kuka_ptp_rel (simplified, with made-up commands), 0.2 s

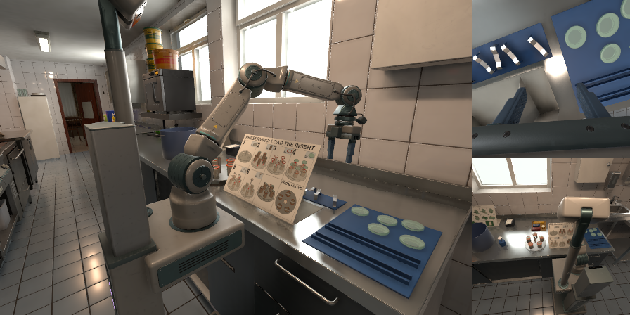R joints -6 38 -45 79 23 79 -27, 565 -215 211, -12 -1 -99, -22 -97 3, 72. Torso joints 564. Base. Camera -233 -610 429, 59 76 -25, 78 -62 -3

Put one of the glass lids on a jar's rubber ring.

PTP_REL {A1 6.21, A2 4.11, A3 1.69, A4 -2.37, A5 3.24, A6 -2.81, A7 -1.67}
